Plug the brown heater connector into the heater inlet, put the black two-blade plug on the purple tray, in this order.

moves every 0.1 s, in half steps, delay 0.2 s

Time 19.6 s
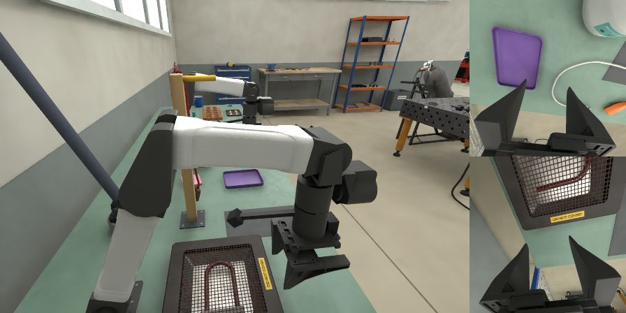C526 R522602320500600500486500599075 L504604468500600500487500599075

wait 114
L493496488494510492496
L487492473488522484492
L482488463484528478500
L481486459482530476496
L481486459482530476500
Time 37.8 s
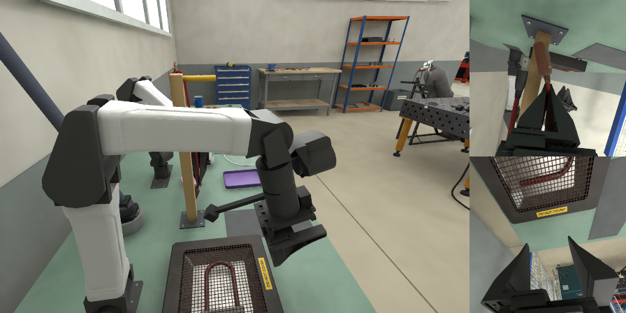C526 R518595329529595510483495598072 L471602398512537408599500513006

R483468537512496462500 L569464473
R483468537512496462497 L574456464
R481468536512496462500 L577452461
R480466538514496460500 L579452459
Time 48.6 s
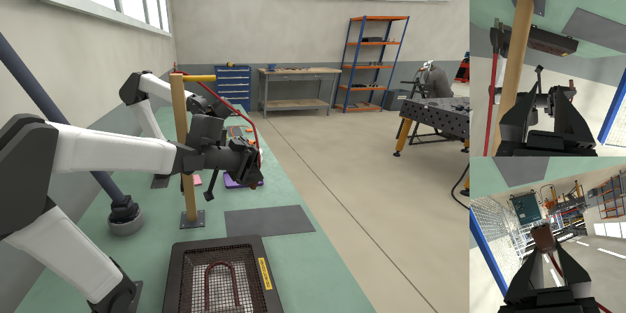C526 R519584380584532543458489590027 L481589407512530405599501512036

L425544500
L425544500
L446532500
L471518500
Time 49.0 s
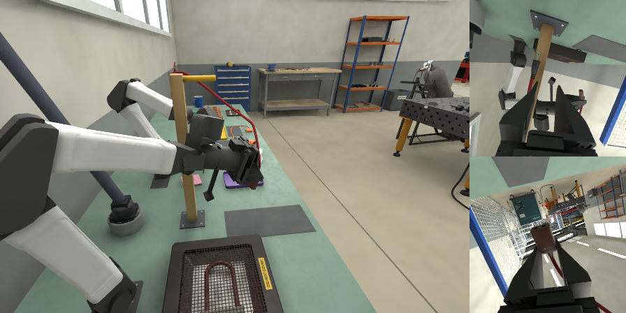C526 R519584380584532543458489590027 L466597408511529405599501512036

hold
hold
hold
hold
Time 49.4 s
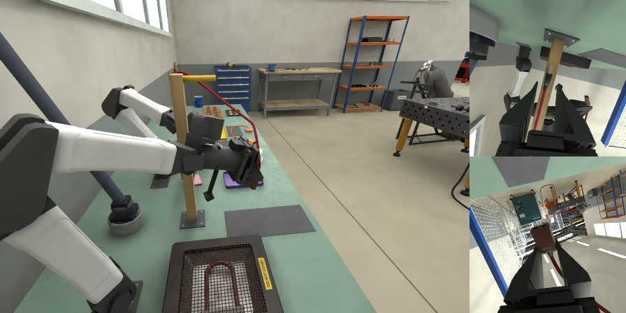C526 R519584380584532543458489590027 L459601408511529405599500512036

hold
hold
hold
hold
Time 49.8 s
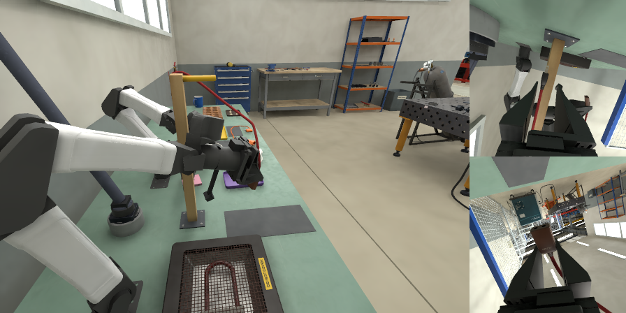C526 R519584380584532543458489590027 L459601408511529405599500512036

hold
hold
hold
L502498480502496499500
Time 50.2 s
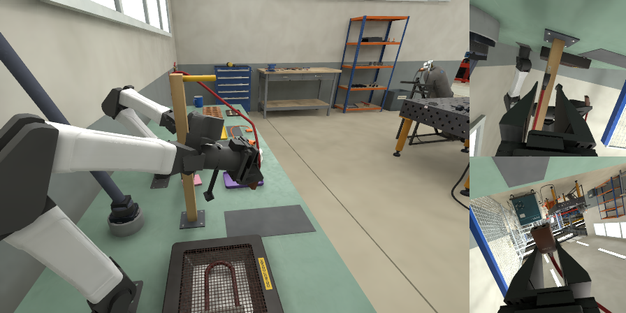C526 R519584380584532543458489590027 L459601408511529405599500512036

L502496459502494499500
L504498453
L503502457500496500500
L505508462
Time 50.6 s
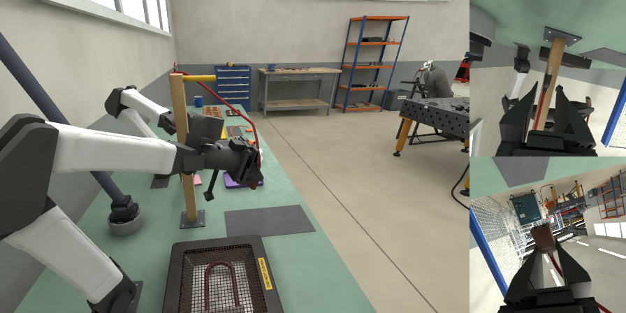C526 R519584380584532543458489590027 L459601403514531406599500514036

L506510466
L504506478
hold
hold
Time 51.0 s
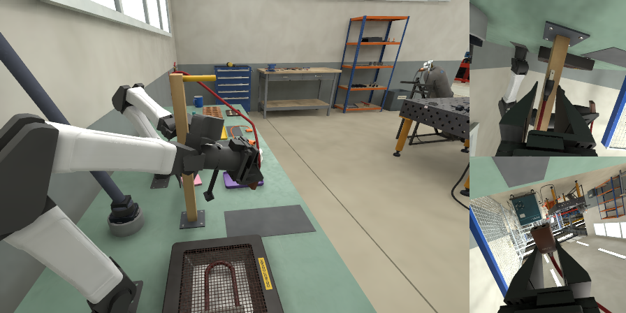C526 R519584380584532543458489590027 L460602397515531406599500516036

hold
L500500500500500500493
hold
L502500501500500500493
hold
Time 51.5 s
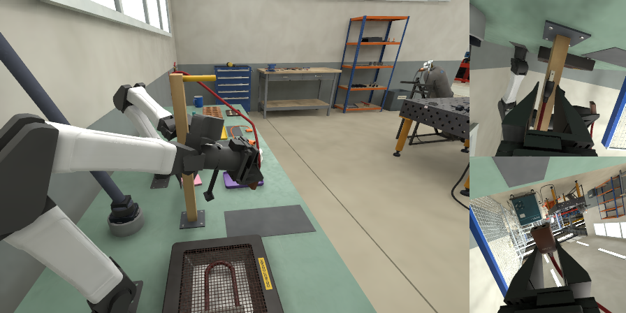C526 R519584380584532543458489590027 L460603396515531406599500515029

L500500500500500500493
hold
L500500500500500500494
hold
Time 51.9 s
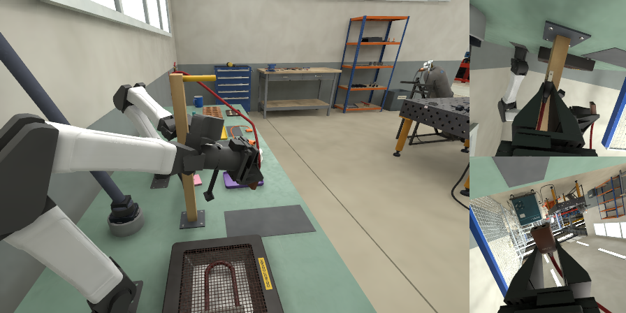C526 R519584380584532543458489590027 L460603396515531406599500515015

hold
hold
L500500500500500500495
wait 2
R509506490495504509500 L497470524498494499500
R518512482492506520500 L494440546496490499500
R523512480490508526500 L490418560496486499500
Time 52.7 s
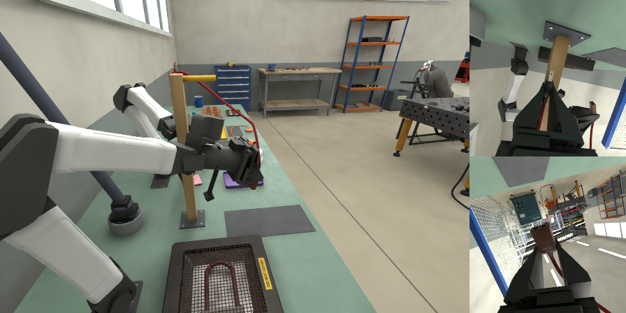C526 R519584380584532543458489590027 L460603396515531406599500515013

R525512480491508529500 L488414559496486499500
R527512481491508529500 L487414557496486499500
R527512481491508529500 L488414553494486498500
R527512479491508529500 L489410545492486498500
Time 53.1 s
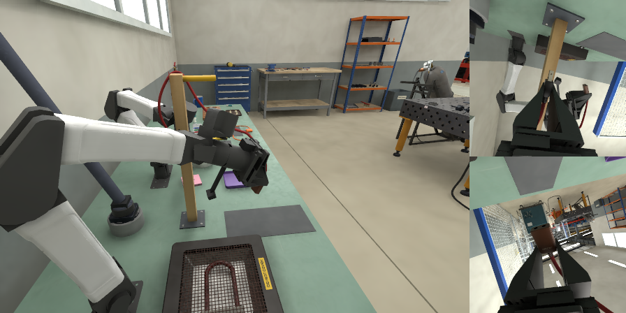C526 R522586376580546538464488592027 L459590405523529407597500523013

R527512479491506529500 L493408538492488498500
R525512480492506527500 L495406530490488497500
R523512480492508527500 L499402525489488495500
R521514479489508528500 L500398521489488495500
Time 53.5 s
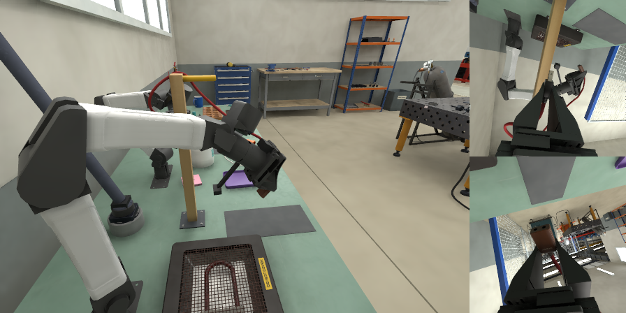C526 R527589373572562531470487595027 L458574414531525408595500532013

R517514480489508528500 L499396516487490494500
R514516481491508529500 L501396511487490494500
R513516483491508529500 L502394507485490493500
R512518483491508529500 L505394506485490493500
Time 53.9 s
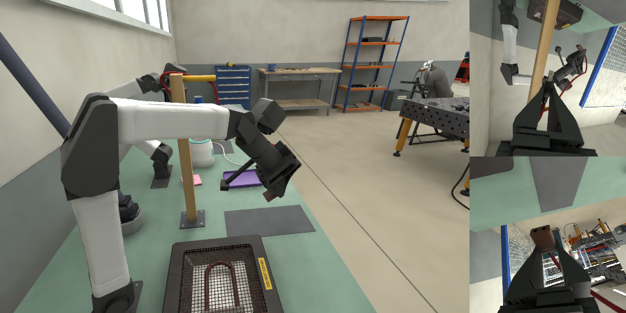C526 R531591369561576524477489597027 L458555419539518410592500540013

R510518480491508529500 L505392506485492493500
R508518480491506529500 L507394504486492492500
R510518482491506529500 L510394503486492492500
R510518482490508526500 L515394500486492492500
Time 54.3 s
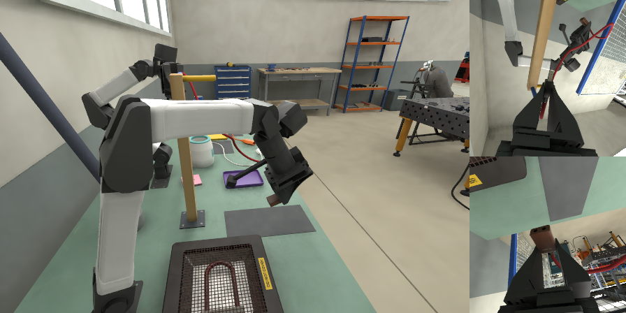C526 R533595365546587516484490598027 L459536420545508411589500546013

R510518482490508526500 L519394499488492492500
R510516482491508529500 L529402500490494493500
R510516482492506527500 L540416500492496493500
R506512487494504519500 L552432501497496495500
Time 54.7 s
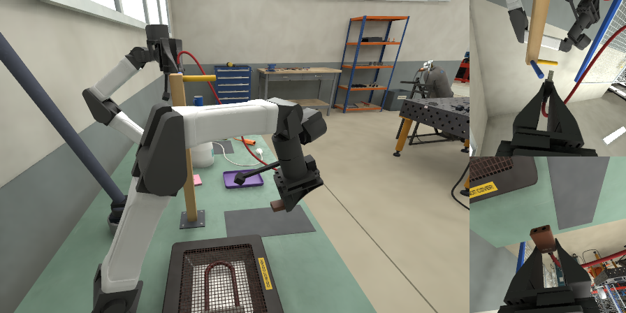C526 R535598361531595509489494599027 L461517420551498414586501551013

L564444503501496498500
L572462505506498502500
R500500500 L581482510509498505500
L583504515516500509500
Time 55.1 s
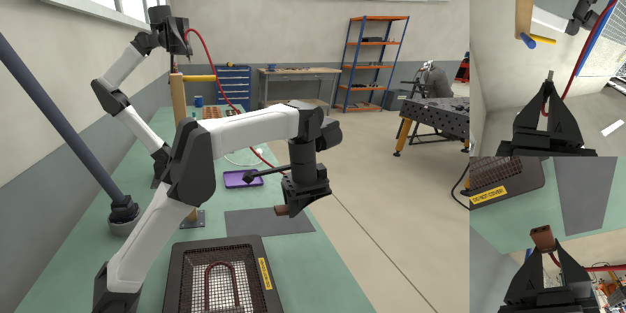C526 R536600359518598505493497600027 L470503420553495415585500553013

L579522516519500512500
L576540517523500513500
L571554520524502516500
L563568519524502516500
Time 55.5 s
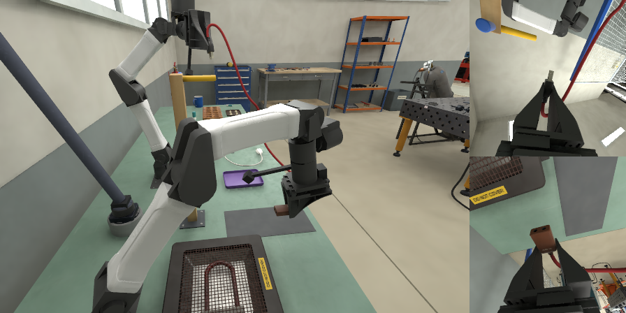C526 R536600359518598504493497600027 L485503422553505415585500553013

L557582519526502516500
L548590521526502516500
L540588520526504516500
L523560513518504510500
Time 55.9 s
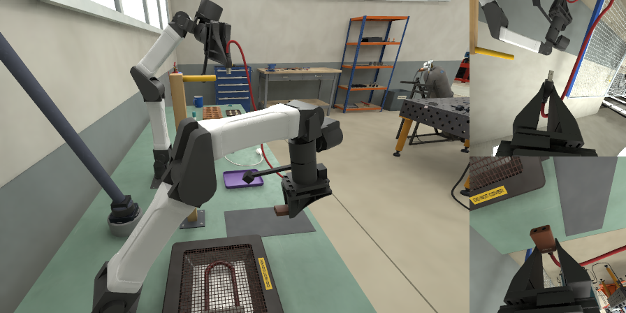C526 R536600359518598504493497600027 L497515425550524417585500552013

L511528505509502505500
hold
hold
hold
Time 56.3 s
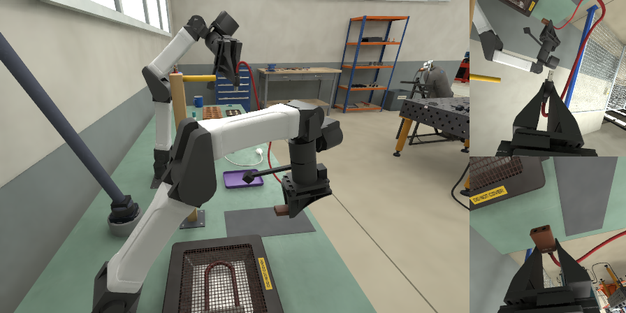C526 R536600359518598504493497600027 L502527428547537420586500550013

hold
L505542510510504503500
L513586521517506507500
L517614526522506511500
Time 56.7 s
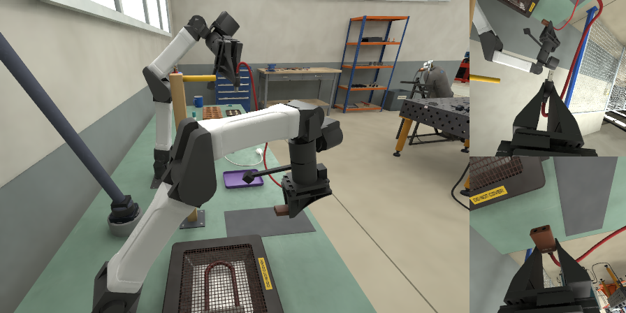C526 R536600359518598504493497600027 L502527428547538420586501551013

L517614526524506511500
L515612526524506511500
R500504500 L513610527526506512500
R501522490500502500500 L511604526527506514500
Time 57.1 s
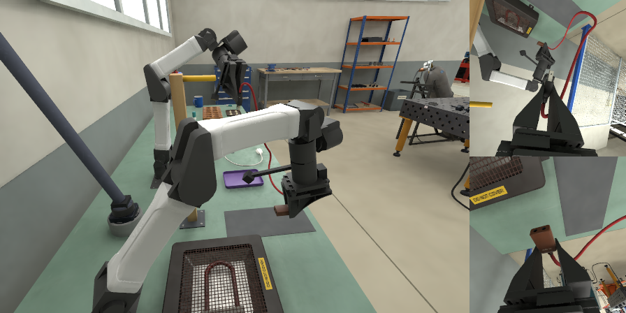C526 R536600359518598504493497600027 L505545432541550424588500548013

R501544477499502498500 L509598526529506515500
R501556469499502496500 L508592523531506516500
R502560467499502496500 L506588521533506516500
R504560468499502496500 L506584521535506515500
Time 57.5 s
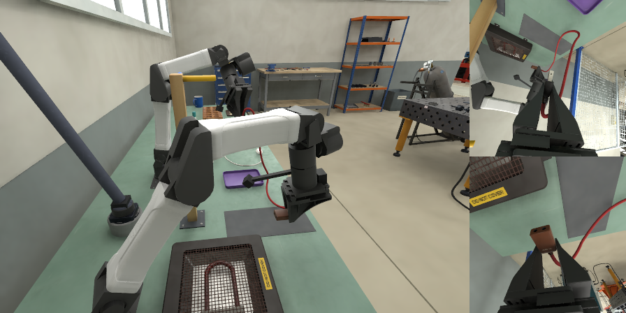C526 R536604357518598504494497600027 L507565437533566433590500544013

R503560470499502496500 L505582518537504515500
R502558473 L503580518537504517500
R501556477499502498500 L502580515537504517500
R498552485 L502580515537504517500
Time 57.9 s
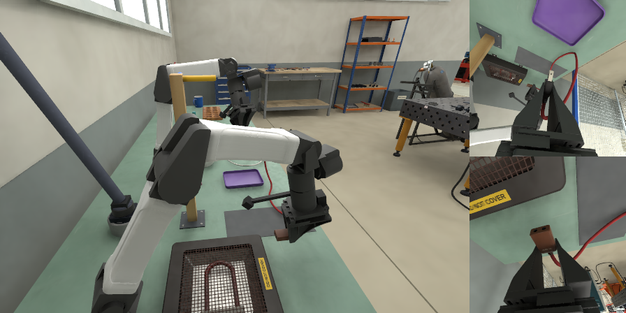C526 R536615351521598503495498600027 L508581441524583449591500541013

R497546491 L502578515535504515500
R497528495 L502578513533504514500
L501578511533502514500
R501502498 L502578509531500514500
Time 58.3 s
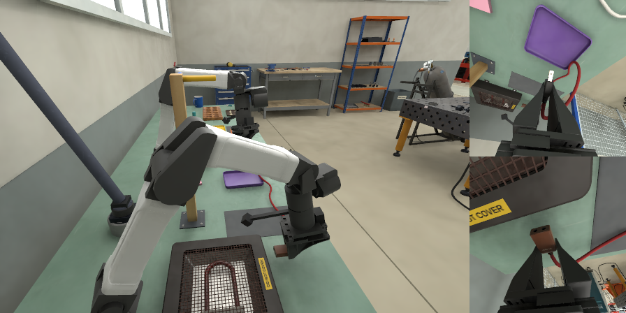C526 R536625348522598502496498600027 L509596443513594469592500539013

L500572506526500512500
L499548504517500507500
R502500499 L499522502
hold
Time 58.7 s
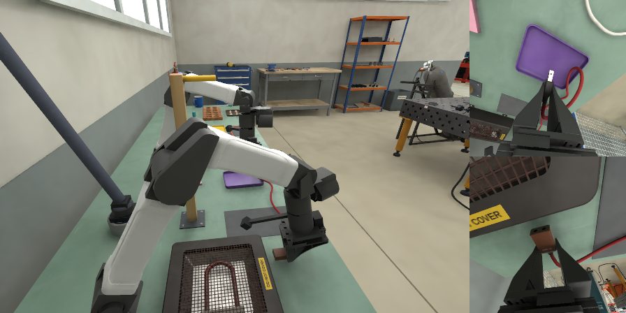C526 R535627348522598502496498600027 L509610445505599489592500538013

hold
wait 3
L538494486489502497500
L573488474478504491500
L596480464471506487500
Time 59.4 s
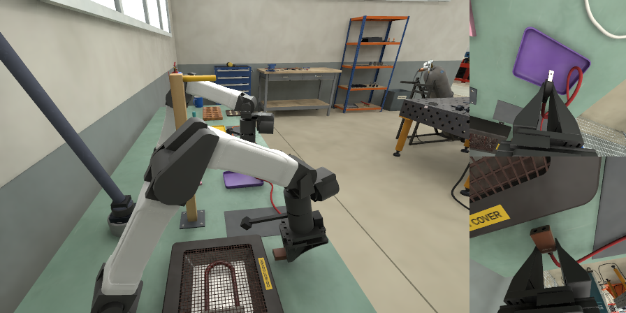C526 R535627348522598502496498600027 L509612445504600492592500538013

L595480464468506488500
L595480464468506488500
L588484466470506489500
L559490478
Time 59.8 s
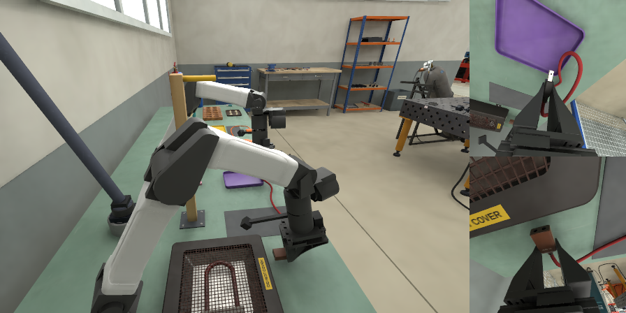C526 R535627348522598502496498600027 L524609440510596475594500535013

L524496489490502499500
hold
hold
hold
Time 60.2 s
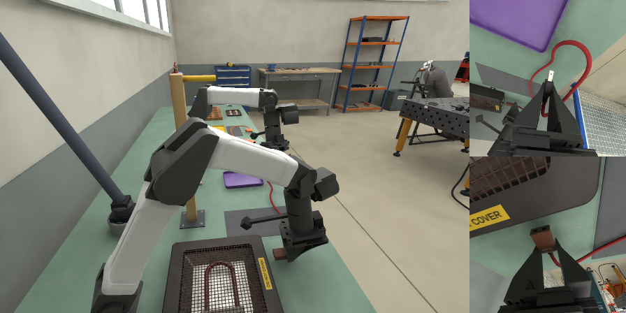C526 R535627348522598502496498600027 L536607435514592462594500533013

hold
hold
R495504490499498498500
R486510483
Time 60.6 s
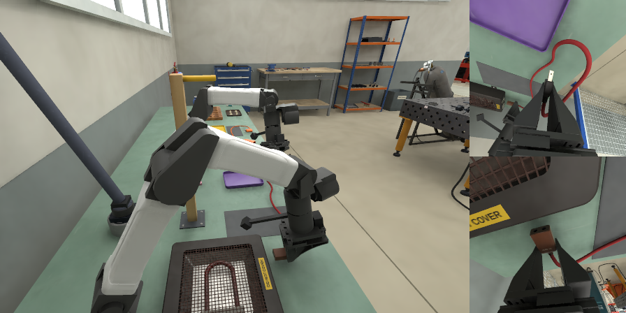C526 R535627348522598502496498600027 L536607435513591461594500533013

R480508483499498498500
R480502490
hold
hold
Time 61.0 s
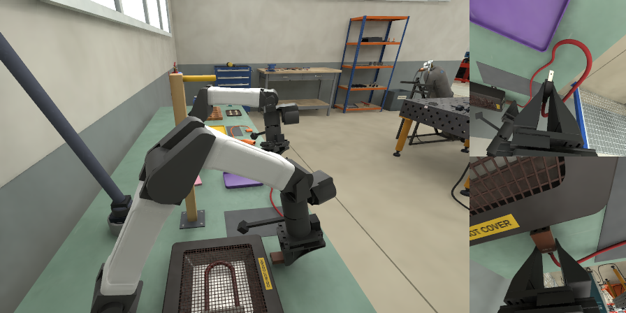C526 R533628346522597502495499600027 L536607435513591461594500533013

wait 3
R499500502
R498502506499500498500
R495502503
R492500500
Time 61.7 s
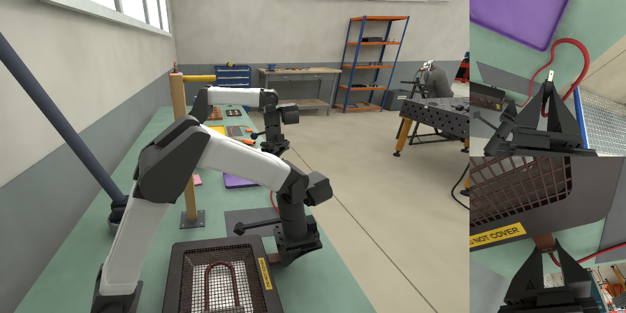C526 R531628346523597502495499600027 L536607435513591461594500533013

R488498498500500500500
R482498497499500502500
R476502495499500504500
R465504491498500508500
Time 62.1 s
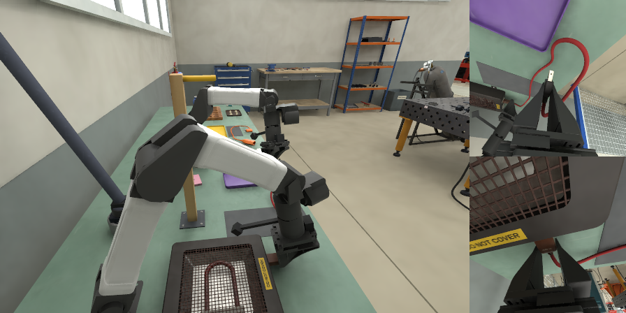C526 R530629346523597502494499600027 L536607435513591461594500533013

R457506489495500511500
R452508485493498515500
R454510486
hold
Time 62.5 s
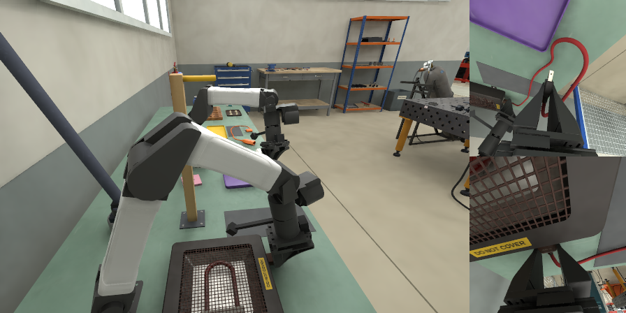C526 R526629346522597502495499600027 L536607435513591461594500533013

hold
hold
hold
R477506493497500510500
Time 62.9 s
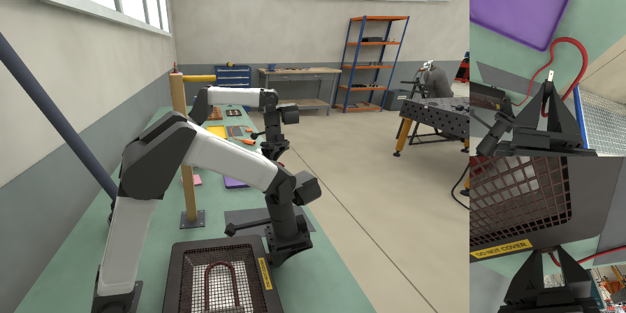C526 R526629345524597502494499600027 L536607435513591461594500533013

R494502498499500502515
R496502499499500502500
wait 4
R494504498499500502500
hold
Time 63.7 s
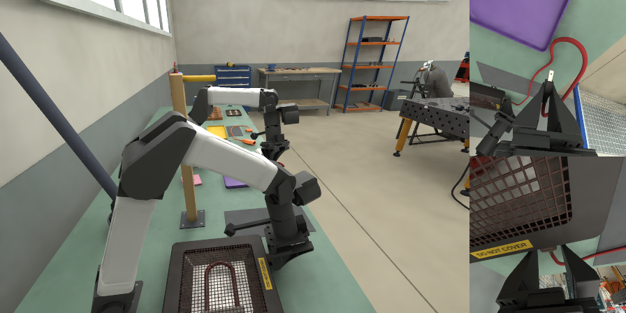C526 R526629345524597502494499600042 L536607435513591461594500533013

hold
R498500499500498508500
R498500499500494515500
R498500501501492519500
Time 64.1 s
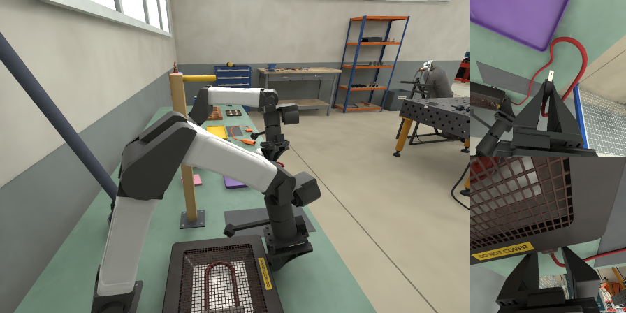C526 R525629345524597502494499600042 L536607435513591461594500533013

R498500501501492519500
R498500499499492518500
R498500499499492518500
R498500499501492519500
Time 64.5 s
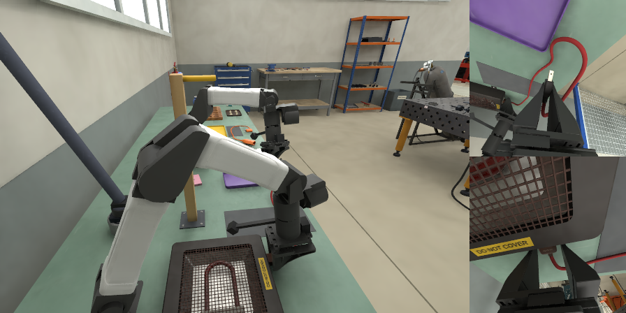C526 R525629345512599503490498599042 L536607435513591461594500533013

R498500499501494519500
R500500500500496513500
hold
hold
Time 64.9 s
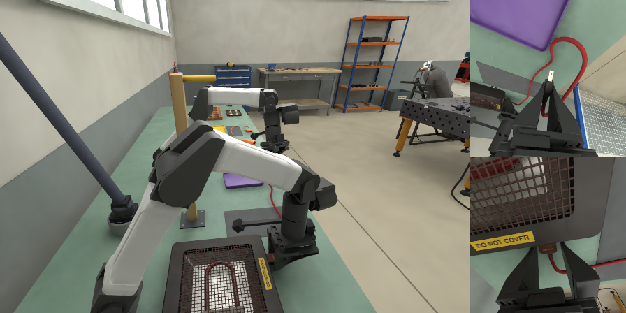C526 R525629345502600503486497599042 L536607435513591461594500533013

hold
R499500502500498500460
R499500502500498500460
R500500500500500500468
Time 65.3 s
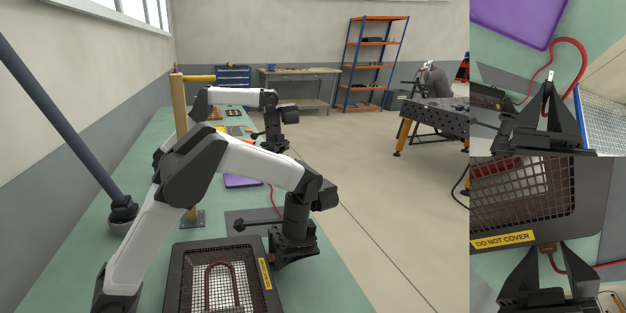C526 R525629345499600503486497599042 L536607435513591461594500533013

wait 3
R473498494498500514500
R443496487494498525500
R417492483491498537500
R388486476487498548500
R365480470484498558500
R338472461480500571500
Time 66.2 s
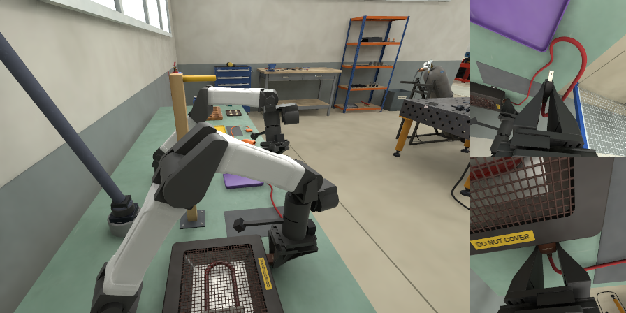C526 R523629345497600503485497599027 L536607435513591461594500533013

R317460455479500583500
R296452451475500595500
R276442447472502606500
R261436446471502617500
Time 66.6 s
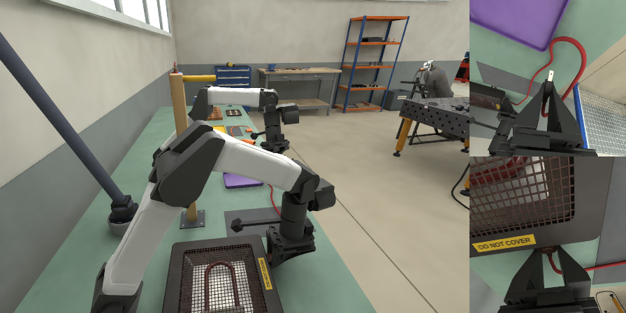C526 R521629345496600502484497599027 L536607435513591461594500533013

R500498500500500500500 L500500500500500500500
R504492501
hold
hold
